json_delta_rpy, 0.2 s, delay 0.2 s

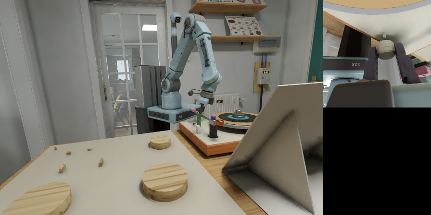R 382 -99 95, -24 -10 -97, 37 -93 0, 27. Base. Camera 827 -788 287, -73 65 -19, 67 74 -5

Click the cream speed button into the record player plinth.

{"arm": {"position": {"x": 0.1, "y": -0.1, "z": -3.9}, "grip": 0.00}}
